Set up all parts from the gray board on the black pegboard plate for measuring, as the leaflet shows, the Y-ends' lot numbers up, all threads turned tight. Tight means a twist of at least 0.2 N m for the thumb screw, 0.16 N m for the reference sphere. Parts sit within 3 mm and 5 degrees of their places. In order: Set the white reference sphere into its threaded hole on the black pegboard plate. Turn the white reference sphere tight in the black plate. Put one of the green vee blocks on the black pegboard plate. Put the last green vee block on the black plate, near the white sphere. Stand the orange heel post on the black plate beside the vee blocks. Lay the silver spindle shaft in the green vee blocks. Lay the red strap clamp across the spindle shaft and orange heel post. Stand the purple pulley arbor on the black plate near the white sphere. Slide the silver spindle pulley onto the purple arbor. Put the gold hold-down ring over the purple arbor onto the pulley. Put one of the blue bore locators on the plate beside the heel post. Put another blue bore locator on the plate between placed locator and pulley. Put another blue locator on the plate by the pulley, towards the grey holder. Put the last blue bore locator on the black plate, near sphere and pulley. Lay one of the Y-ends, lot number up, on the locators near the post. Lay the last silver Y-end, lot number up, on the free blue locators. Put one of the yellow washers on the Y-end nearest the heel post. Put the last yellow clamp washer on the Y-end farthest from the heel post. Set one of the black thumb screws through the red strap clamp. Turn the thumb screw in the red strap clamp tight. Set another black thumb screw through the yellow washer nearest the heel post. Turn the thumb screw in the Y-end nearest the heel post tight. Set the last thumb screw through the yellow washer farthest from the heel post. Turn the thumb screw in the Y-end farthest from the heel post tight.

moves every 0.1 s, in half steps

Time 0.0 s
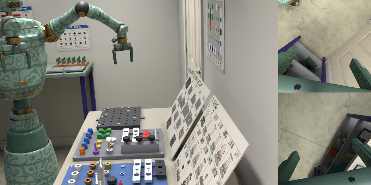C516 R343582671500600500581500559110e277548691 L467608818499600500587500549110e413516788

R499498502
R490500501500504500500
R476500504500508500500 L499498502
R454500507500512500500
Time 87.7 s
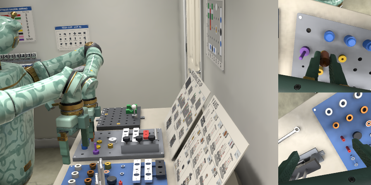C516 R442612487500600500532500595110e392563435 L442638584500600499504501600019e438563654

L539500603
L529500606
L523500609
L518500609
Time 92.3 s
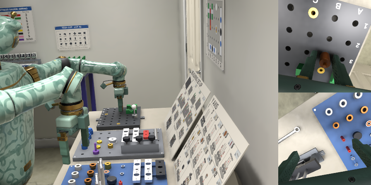C516 R442612487500600500532500595110e392563435 L465649695500600500503500600032e393583694

L499482502
L500468500
L500452500
L500438500
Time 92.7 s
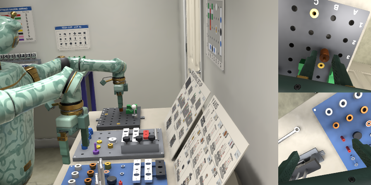C516 R442612487500600500532500595110e392563435 L465643695500600500503500600032e392583694

L499428497
L502422492500502500496
L513434471500510500500
L525456447500520500500
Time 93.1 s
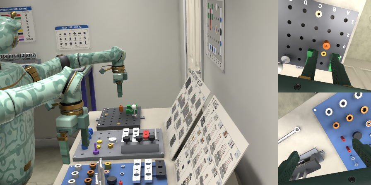C516 R442612487500600500532500595110e392563435 L466628693501600500506500600028e393581694

L532482431501530503500
L534502425499534502500
L533514422500536500500
L533514422500536500500e545488480
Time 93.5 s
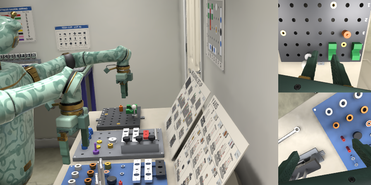C516 R442612487500600500532500595110e392563435 L473627677500600501529499596028e402578691

L536512421500536500500e548488475
L536512421498536499500e546490474
L533514422498536499500e544492473
L532512424498536499500
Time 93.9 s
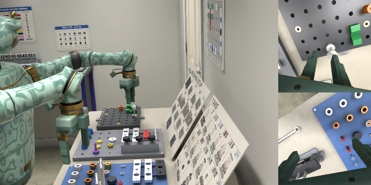C516 R442612487500600500532500595110e392563435 L480630660500600501554500584028e412576685

L535512423500536500500
L535512423500536500500
L535512423498536499500
L535512423499536497500
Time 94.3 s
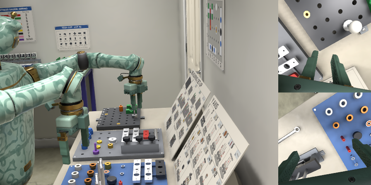C516 R442612487500600500532500595110e392563435 L487632646499600501572500569028e423576676

L535514423499536497500
L536512421498536499500
L535512423500536500500
L533512422500536500500
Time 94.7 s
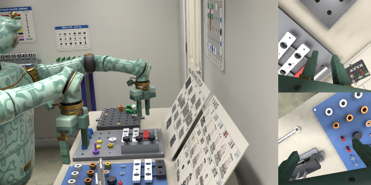C516 R442612487500600500532500595110e392563435 L495636627500600500590500545028e434578665

L533512422499536497500
L535512423499536497500
L535514423498536499500
L532518428500536500500
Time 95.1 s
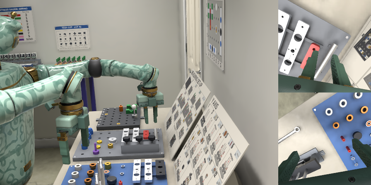C516 R442612487500600500532500595110e392563435 L502638612500600500597500522028e442581650

L522526452501536498500
L512530477499532497500
L504520493498520499500
L501506498
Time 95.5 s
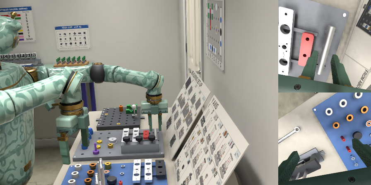C516 R442612487500600500532500595110e392563435 L506644603500600500600500498028e445585642

hold
L497498501501500498500
hold
hold
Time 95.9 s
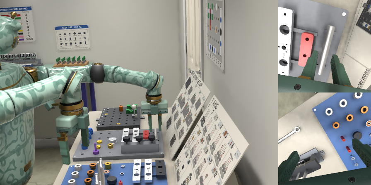C516 R442612487500600500532500595110e392563435 L506644603500600500600500496028e445585642

hold
hold
L500512500
L499526502e503506495
L499530502
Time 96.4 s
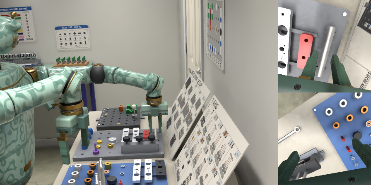C516 R442612487500600500532500595110e392563435 L506647603500600500600500496028e445586642

L500524500
L500514500
hold
hold
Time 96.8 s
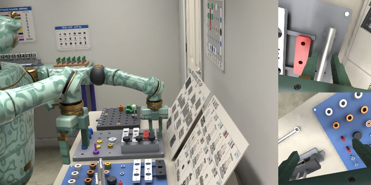C516 R442612487500600500532500595110e392563435 L506651603500600500600500497028e445587642

L497498501500500500472
hold
hold
hold
L500496500
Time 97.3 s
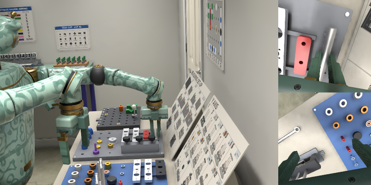C516 R442612487500600500532500595110e392563435 L506650603500600500600500497015e445587642

L500484500
L499468502
L494450513
L490440529
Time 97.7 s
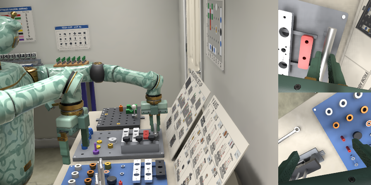C516 R442612487500600500532500595110e392563435 L506645604500600500600500497015e445584643

L480452560
L471470590
L467480606
L467482606
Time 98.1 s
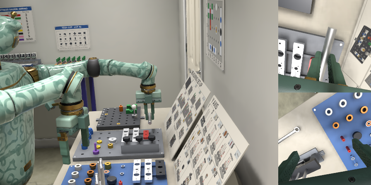C516 R442612487500600500532500595110e392563435 L500637624501600500600499497015e438581658

L468482604
L468480604
L467480606
L468482604
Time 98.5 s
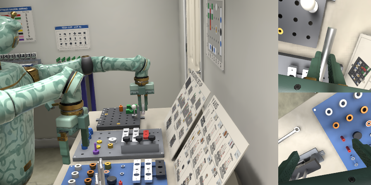C516 R442612487500600500532500595110e392563435 L494633646501600500600499497015e428580672

L468482604
L469480603
L468480604e451492538
L468480604e457492533
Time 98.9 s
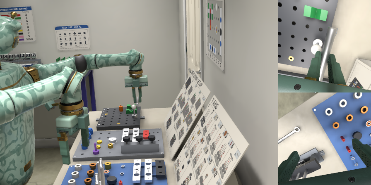C516 R442612487500600500532500595110e392563435 L488630666500600500600500496015e417580682

L468480604e460496527
L470484601
L471500595
L474522582
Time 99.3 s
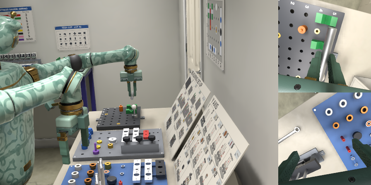C516 R442612487500600500532500595110e392563435 L481628689500600500600500497015e409580687

L484548553
L492564525
L496560507
L497546501
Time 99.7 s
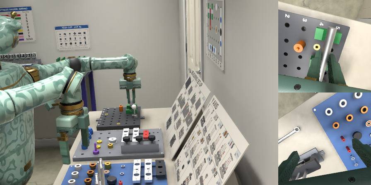C516 R442612487500600500532500595110e392563435 L479641695500600501600500497015e407583688

L498524499
hold
hold
hold
L500502500
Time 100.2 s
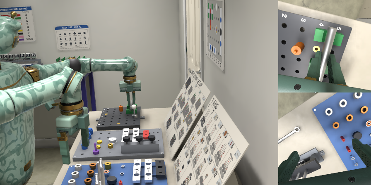C516 R442612487500600500532500595110e392563435 L479643695500600500600500497015e407584688

L497506501
L497508501
L498508499
L498512499
